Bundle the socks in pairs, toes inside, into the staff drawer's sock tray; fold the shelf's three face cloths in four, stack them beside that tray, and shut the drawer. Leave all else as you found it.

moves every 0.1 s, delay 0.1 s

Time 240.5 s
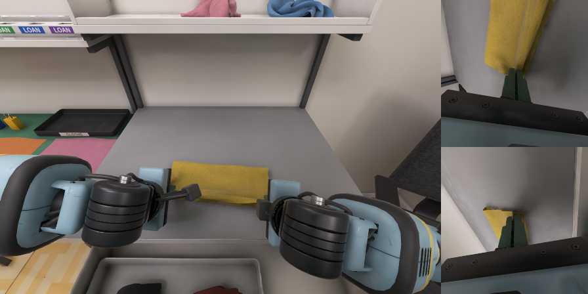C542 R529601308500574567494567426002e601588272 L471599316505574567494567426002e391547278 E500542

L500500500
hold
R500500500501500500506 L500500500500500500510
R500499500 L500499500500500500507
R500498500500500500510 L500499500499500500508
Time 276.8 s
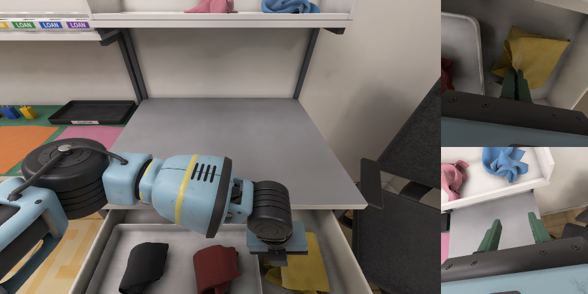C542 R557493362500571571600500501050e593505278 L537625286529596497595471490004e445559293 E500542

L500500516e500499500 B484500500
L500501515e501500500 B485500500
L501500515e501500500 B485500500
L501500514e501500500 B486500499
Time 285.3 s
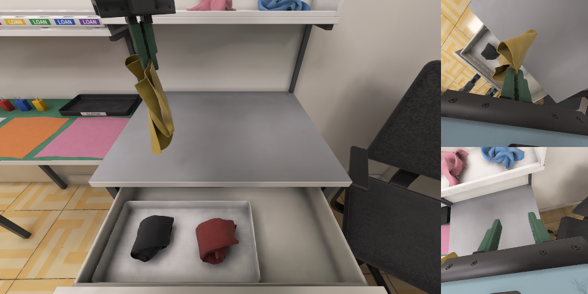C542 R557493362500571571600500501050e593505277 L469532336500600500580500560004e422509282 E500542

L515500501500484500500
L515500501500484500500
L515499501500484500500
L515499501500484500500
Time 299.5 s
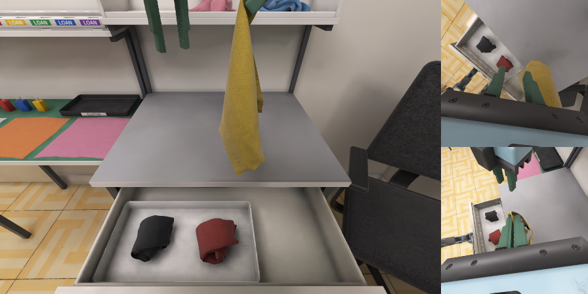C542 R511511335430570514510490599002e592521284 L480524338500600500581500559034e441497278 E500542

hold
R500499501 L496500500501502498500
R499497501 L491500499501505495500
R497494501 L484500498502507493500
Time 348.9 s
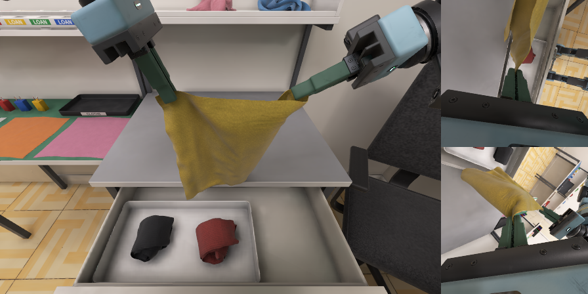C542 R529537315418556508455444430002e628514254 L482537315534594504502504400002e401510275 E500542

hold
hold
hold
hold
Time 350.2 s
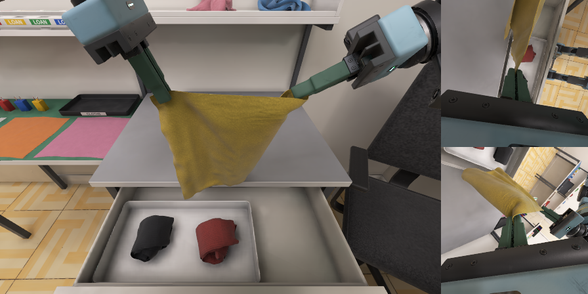C542 R529537315418556508455444430002e628514254 L480537315534594504502504400002e399510274 E500542

L495500500
L495500500
L494500500
L493500500
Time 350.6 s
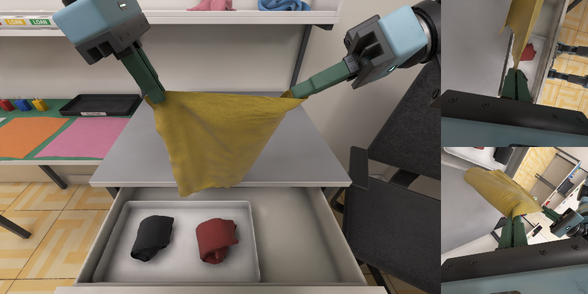C542 R529537315417556508455444430002e628514254 L477537315534594504502504400002e397511273 E500542

L493500500
R500500500 L502500500
hold
hold
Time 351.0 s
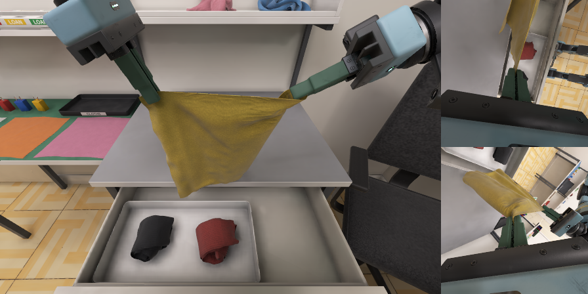C542 R529537315417556508456444430002e628514255 L476537315534594504502504400002e396512273 E500542

hold
hold
hold
hold
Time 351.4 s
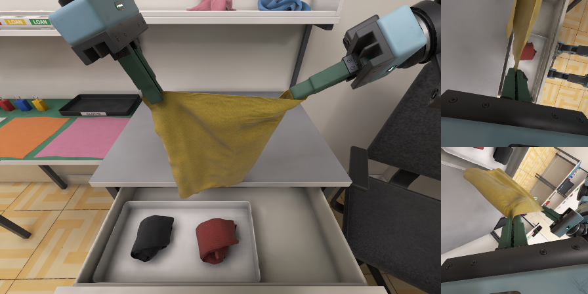C542 R529537315417556508455444430002e628514255 L477537315534594504502504400002e397511273 E500542

hold
hold
hold
hold
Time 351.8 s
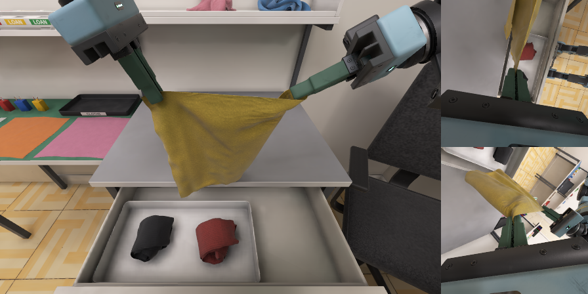C542 R529537315417556508455444430002e627514255 L477537315534594504502504400002e397511273 E500542

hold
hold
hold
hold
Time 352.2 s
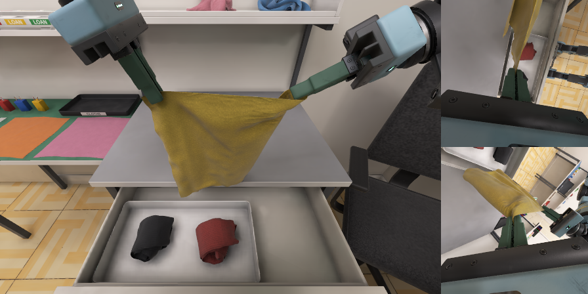C542 R529537315417556508455444430002e627514255 L477537315534594504502504400002e397511273 E500542

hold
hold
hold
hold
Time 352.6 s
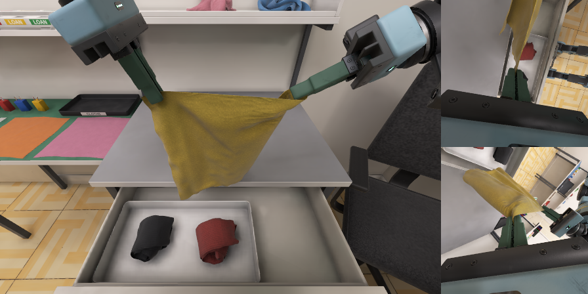C542 R529537315417556508455444430002e627514255 L477537315534594504502504400002e397511273 E500542

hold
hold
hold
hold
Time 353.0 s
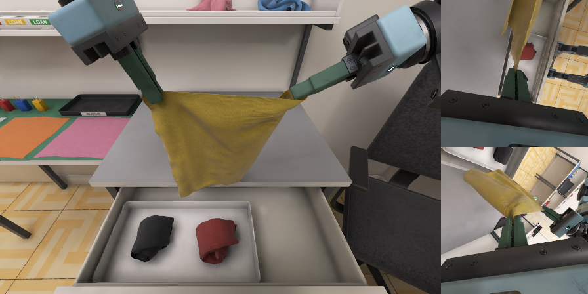C542 R529537315417556508455444430002e627514255 L477537315534594504502504400002e397511273 E500542

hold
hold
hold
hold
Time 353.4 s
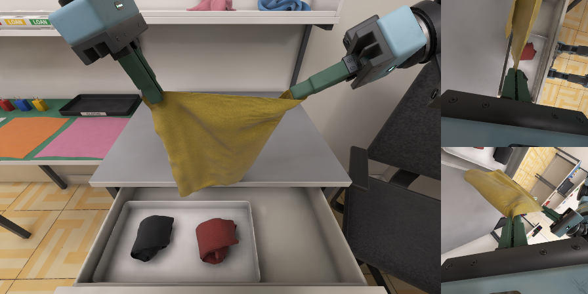C542 R529537315417556508455444430002e627514255 L477537315534594504502504400002e397511273 E500542

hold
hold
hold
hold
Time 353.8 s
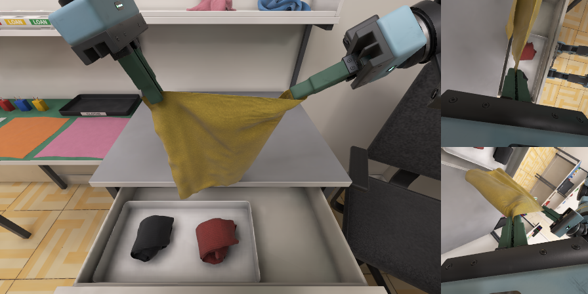C542 R529537315417556508455444430002e627514255 L477537315534594504502504400002e397511273 E500542

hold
R502500499
R505500496 L504500497
R510500493 L510500493e506502505
R516501490 L516500490e510505509
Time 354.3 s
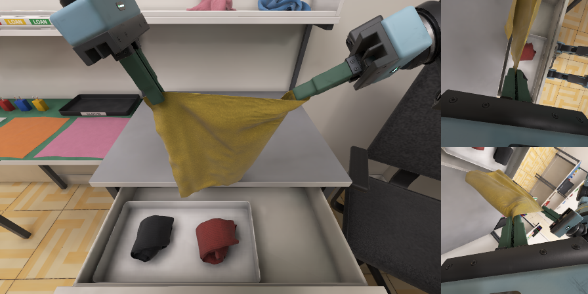C542 R530537314417556508455444430002e628514254 L478537314534594504502504400002e397511273 E500542

R520502487 L520502488
R522503487 L522503487499501500500
R523504487 L523504487
R523506490 L524506490
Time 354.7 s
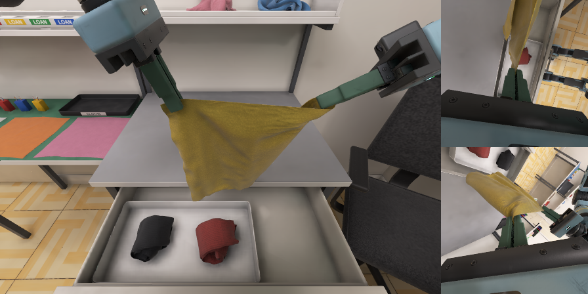C542 R539538309417556508455444430002e634518247 L487538309534594503501503400002e401512276 E500542

R523507493e512519488 L523506493
R522508497e509518492 L521507498
R522509501e508518493 L521509501
R522513504e507520495 L522514503
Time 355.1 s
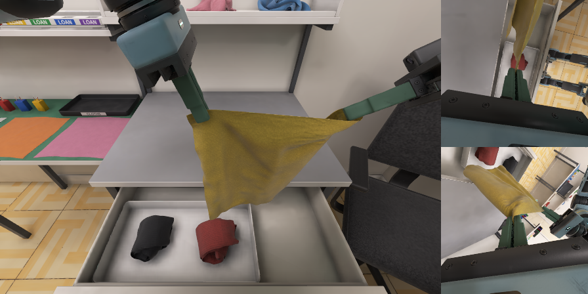C542 R548541307417556508456444430002e639525242 L496541307534594503501503400002e407512279 E500542

R523518505e506519495 L522517505
R522521506e505519496 L521520506
R519522506e504515496 L518522506
R513522506e502509498 L512522506
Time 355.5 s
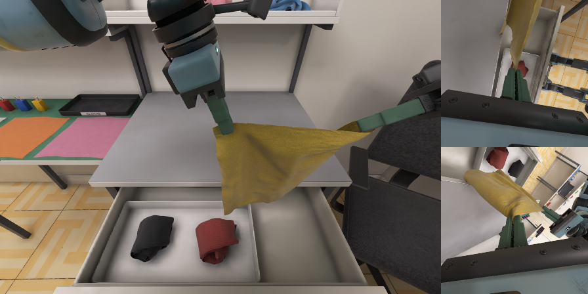C542 R558549309417556508456444430002e642533239 L506549309534594503501503400002e415514283 E500542

R507520506e500504501 L507520506
R502519509 L502519509
R499518513 L499517513
R498517518 L496518517e501507503
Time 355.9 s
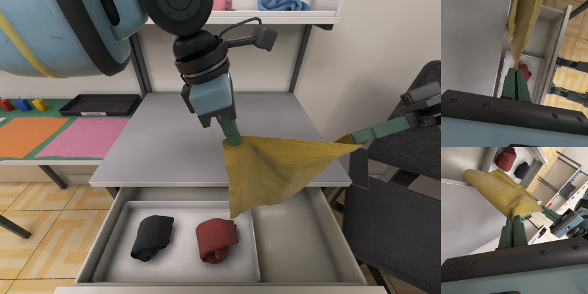C542 R560557313417556508456444430002e642536240 L508557312534594503501503400002e418518285 E500542

R497517521 L496517521
R496517524 L496516524
R496516526 L495516526
R496514527 L495515526
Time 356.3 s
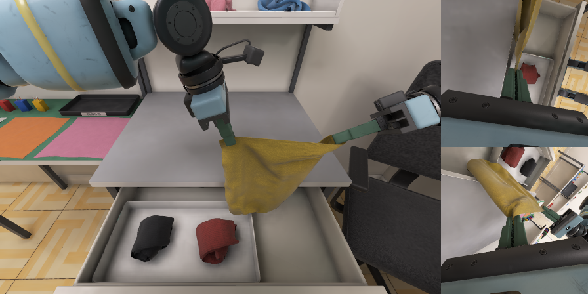C542 R559565322417556507456444430002e639537247 L507565322534594503501503400002e418522287 E500542

R496513526 L495514525
R496512523 L495513524
R495511521 L494512522
R492511520e487500519 L491511520e502506503
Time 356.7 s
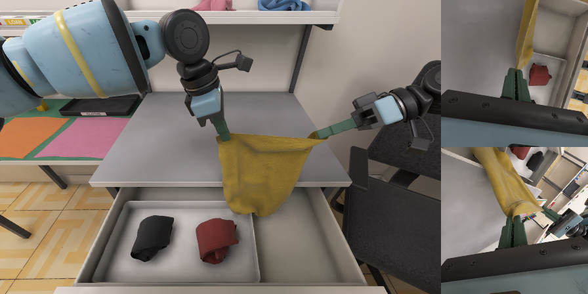C542 R557570332417556507456444430002e634539256 L505570332534594503501503400002e421528289 E500542

R488511519 L487510518e499503501
R484510518 L483509517
R481510516 L480509517
R478508516 L478509517
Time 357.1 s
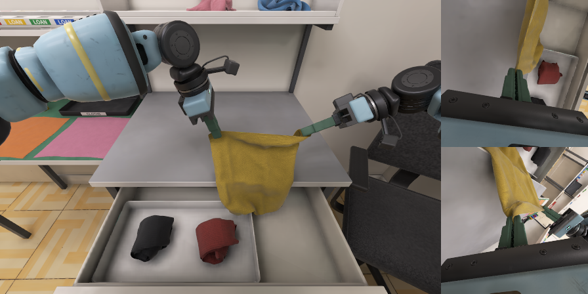C542 R551575340417556508456444430002e628539264 L499575340534594503501503400002e421530290 E500542

R477507516 L476508516
R477506516 L476505515
R477503516 L476504515
R478501516 L477502516
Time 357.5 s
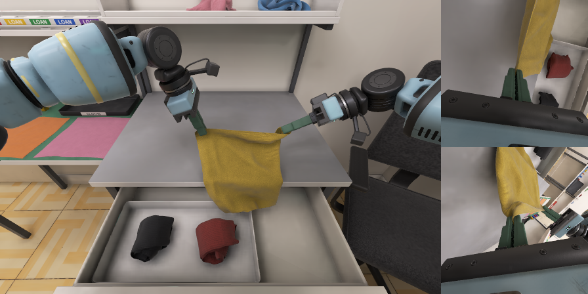C542 R541578347417556508456444430002e620541272 L489578347534594503501503400002e417533289 E500542

R479501515e479497517 L478501516
R479500515e479497515 L479500515
R479499515e480503513 L478500514
R480500513e480509514 L479499513
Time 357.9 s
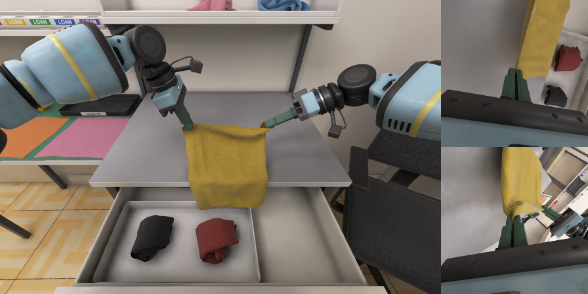C542 R531578354417556508456444430002e611541279 L479578354534594503501503400002e416535289 E500542

R482500512 L481500512
R485500509 L485500510
R489500507 L489500507
R495500504 L494500503
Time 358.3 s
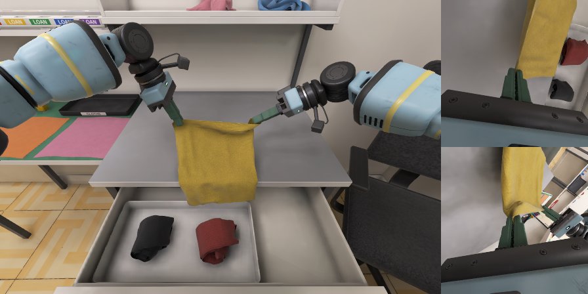C542 R524578358417556508456444430002e603543284 L472578358534594503501503400002e416536289 E500542

hold
hold
hold
hold
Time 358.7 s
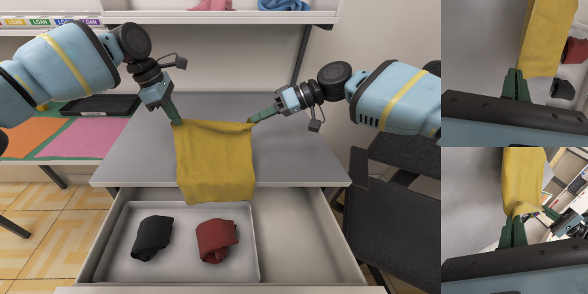C542 R523578359417556508456444430002e601543285 L471578359534594503501503400002e416536289 E500542

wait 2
R499502503 L500500503501500500500
R498505507 L499500507502500500500
R497508511 L499501510503499500500
R496510514500500499500 L499501512504499501500
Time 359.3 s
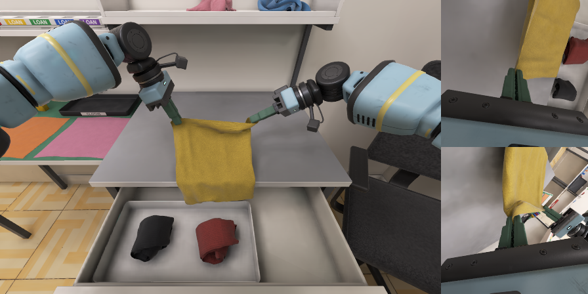C542 R522579361417556508456444430002e600544286 L471578360534594505501505400002e417536290 E500542

R496512516 L499501514505499501500e506497501
R495513517e473514510 L499501515505499500500
R495513517e470515509 L499501514505499500500
R495511515e469512508 L499502512505499500500
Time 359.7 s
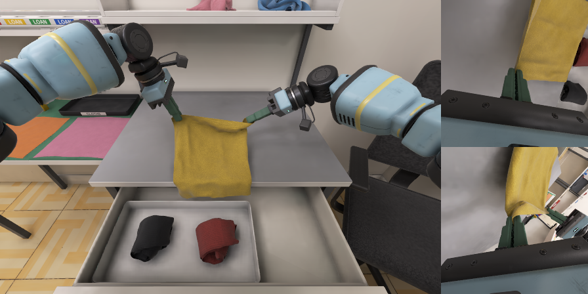C542 R521584367418556508456445430002e590548289 L470578366533594511503511401002e419535290 E500542

R496509512 L499501510
R498507508500501500520 L499500508502500500500
R499503505 L500500504502500500500
R500501502
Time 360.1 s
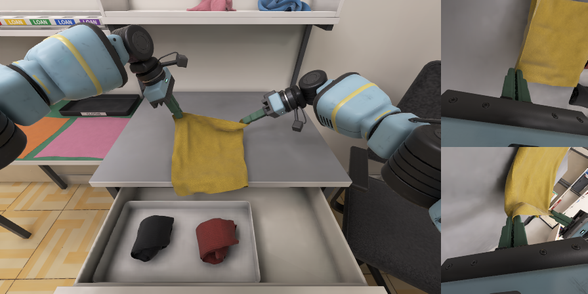C542 R519588372418556508456444430003e578552292 L470579370533593516503516401002e422536291 E500542

hold
hold
hold
hold
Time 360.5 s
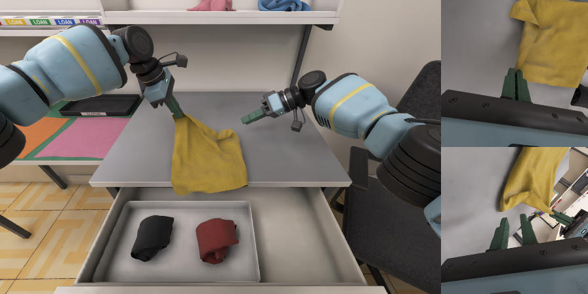C542 R519588373418556508455444430022e577552292 L470579371533593517503517401002e421536291 E500542

hold
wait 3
R508494499500500500503
R518487498499499500507
R526481496
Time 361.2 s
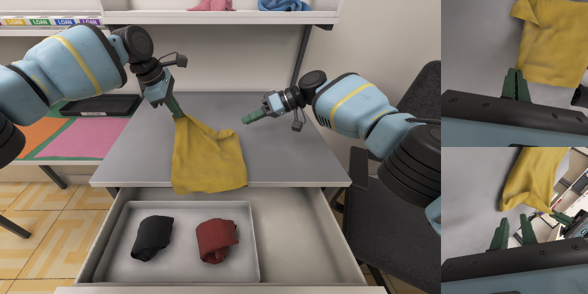C542 R520587373418556508455445430023e578552292 L470579370533593517504517401002e421536291 E500542

R527479494501500500503
R520483491505499498500
R510487489509498496500
R503491487513497494500
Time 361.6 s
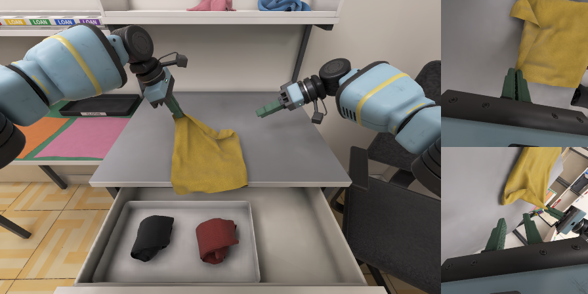C542 R530580370418557509455447428032e590548289 L470579371533593517504517401002e421536291 E500542

R502492485515497493504
R502493484515497493500e531487485
R502493484515497493500e528488484
R501494482515497493500e525490485
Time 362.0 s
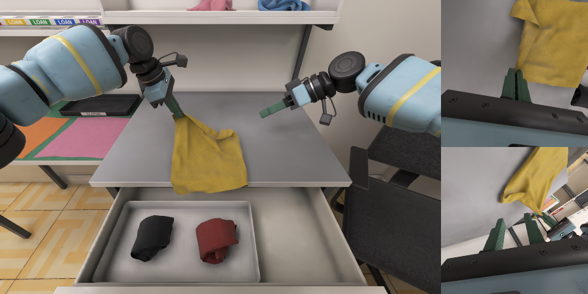C542 R531576364423562518454468417036e605544283 L470579370533593517504517401002e421536291 E500542

R500495481515497492504
R499495481515497492500
R497496479515497493500
R495496478515497493500
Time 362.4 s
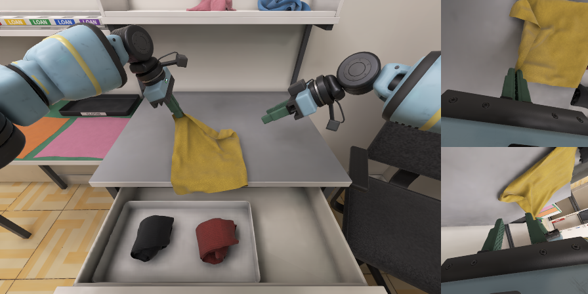C542 R532574356430565530456493411040e615540276 L470579370533593517504517401002e421536291 E500542

R494497477515497493504
R493498477514497493500
R492498479512498494500e508488490
R492498482509498496500e505487492
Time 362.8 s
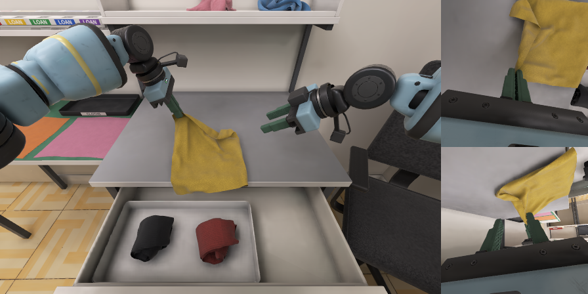C542 R529572346435564541460517410044e621535270 L470579370533593517504517401002e421536291 E500542

R493499486507498497500e503491495
R497501493504499498500
hold
hold
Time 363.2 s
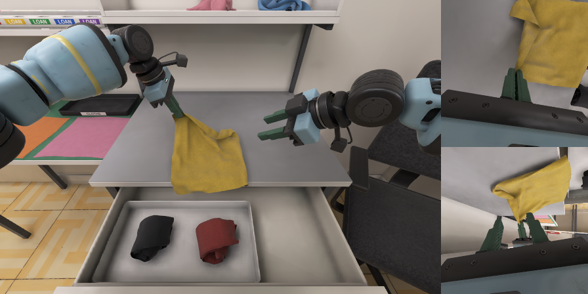C542 R527572340437562547463529412044e623531268 L470579370533593517503517401002e421536291 E500542

R500500500
R499500499
R494500495502500498500e497501503 L500500501
R489501491504499495503e498518506 Le501501500
R486502490504498494500e496540510
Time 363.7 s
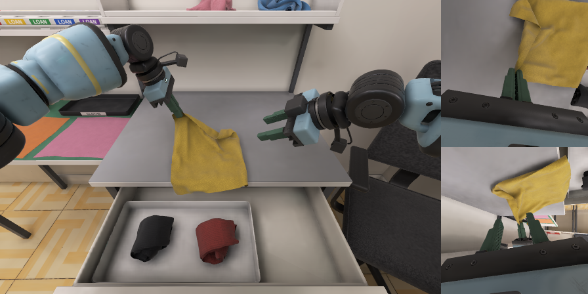C542 R526572339438562547464531412044e623532268 L470579371533593517504517401002e421536291 E500542

R491503494503499496500e495554509
R497501497502501498500e495549505 L500499501
R498501497502501498500e495532503
R495500496503500497500e495518503
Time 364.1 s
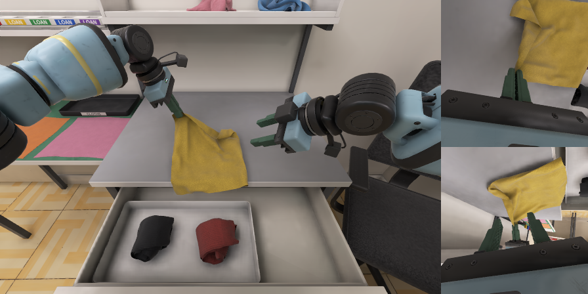C542 R522573336441564550467537413047e621551271 L469579371533593517504517401002e421536291 E500542

R493500495503500497500e492514505
R493501495502500497500e491517505 L500500501
R490502493503499495500e487522507 L500499501
R481505486507499491500e474531512 L500499501
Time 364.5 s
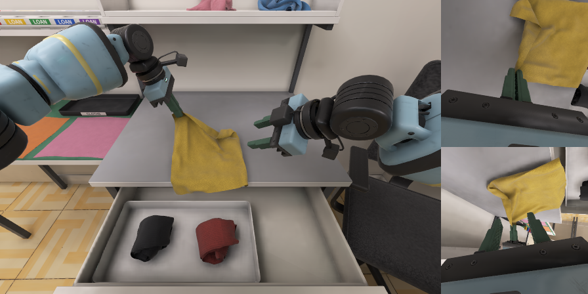C542 R520572334444564552468541415047e618558273 L470578371533593517504517401002e422536291 E500542

R474508481510499488500e465533515 L499499502
R471508481511499487500e462528515 L499498502
R470509482512499486503e462518516 L499498502
R470509482512498486500e460516514 L499498502
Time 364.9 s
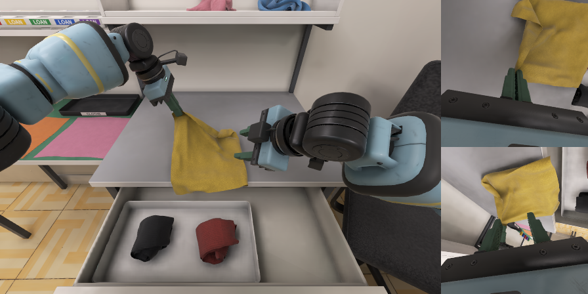C542 R510575328453565559478556421047e605571278 L469578372533593517503517401002e423536291 E500542

R470510483511499486500e457519512 L499498502
R470511485509500487500e453523508 L499498502500500499500
R470514487508501488500e451525503 L499498502
R471516488507502489500e451525498 L499498502
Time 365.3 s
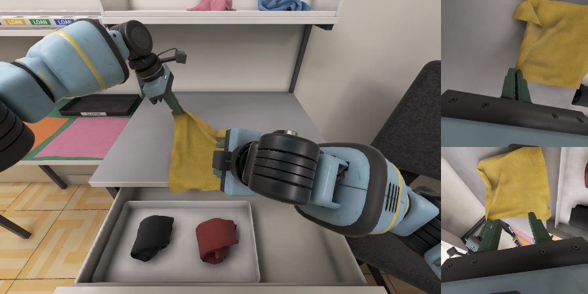C542 R497579320464563569492572431050e587579283 L469577373533593517504517401002e424536291 E500542

R471520487505503490500e452525494 L500498502
R471523488505504490500e453525490 L500497503
R471524489505504491500e456525486 L499497503
R473524491504503491500e461524482 L499497502
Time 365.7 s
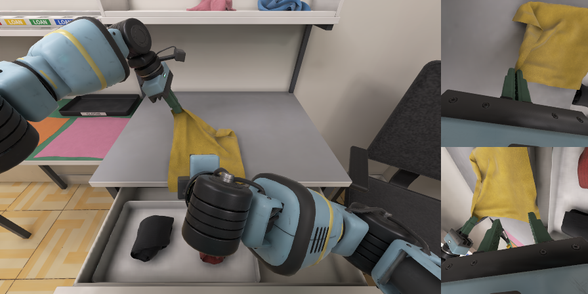C542 R485588315477561576501578438050e566590281 L469576373534593517504517401002e426535291 E500542

R477522492504502492500e467521481 L499498501
R482518494503502494500e475517482 L500499501
R488512497502502496500e483512486 L500499501
R493509496e491509491
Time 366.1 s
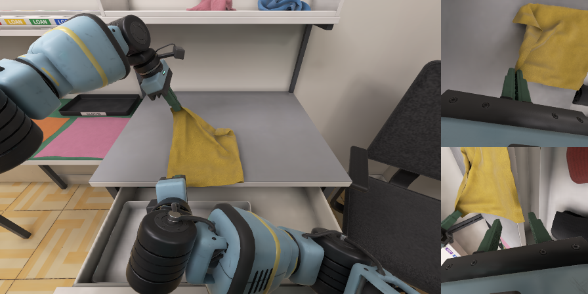C542 R475596312487558581507582443050e552598274 L468575374534593517504517401002e428535292 E500542

R500500496499499501500 L498500499
hold
hold
hold
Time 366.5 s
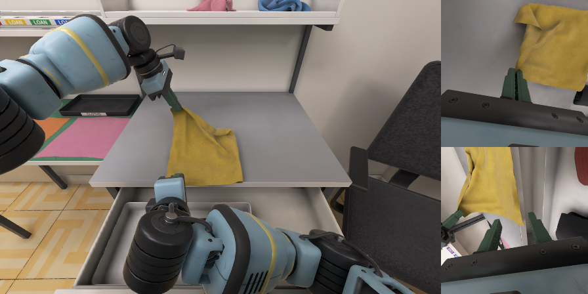C542 R476596313488556582508583444050e552598274 L468576374534593517504516401002e428535292 E500542

hold
R500500500500500500500
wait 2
R500500499500500500500e501497503
Re503493506
